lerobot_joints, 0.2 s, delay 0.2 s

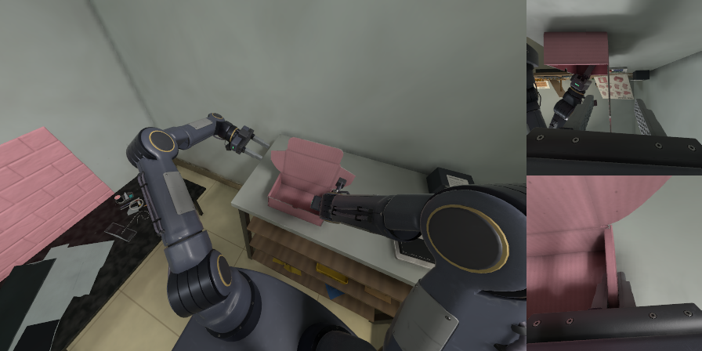R joints -49 40 -21 117 -76 21 99, 479 -26 23, 56 1 -83, 1 -100 0, 9. L joints 43 45 30 65 28 89 63, 539 276 151, 6 -94 -34, 99 2 12, 60. Torso joints 387. Base. Camera 43 36 619, 60 29 -75, 43 -90 0
{"right_j1.pos": -48.5, "right_j2.pos": 39.5, "right_j3.pos": -20.9, "right_j4.pos": 116.6, "right_j5.pos": -76.3, "right_j6.pos": 20.6, "right_j7.pos": 99.4, "right_grip.pos": 9, "left_j1.pos": 43.4, "left_j2.pos": 44.6, "left_j3.pos": 30.4, "left_j4.pos": 65.2, "left_j5.pos": 27.5, "left_j6.pos": 88.6, "left_j7.pos": 63.1, "left_grip.pos": 55, "t1.pos": 387.1, "forward.pos": 0.0, "left.pos": 0.0, "turn_left.pos": 0.0}

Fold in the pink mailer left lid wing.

{"right_j1.pos": -50.3, "right_j2.pos": 40.3, "right_j3.pos": -22.7, "right_j4.pos": 116.9, "right_j5.pos": -79.6, "right_j6.pos": 19.8, "right_j7.pos": 103.5, "right_grip.pos": 8, "left_j1.pos": 35.6, "left_j2.pos": 53.7, "left_j3.pos": 28.8, "left_j4.pos": 51.5, "left_j5.pos": 29.5, "left_j6.pos": 93.5, "left_j7.pos": 76.1, "left_grip.pos": 55, "t1.pos": 386.9, "forward.pos": 0.0, "left.pos": 0.0, "turn_left.pos": 0.0}
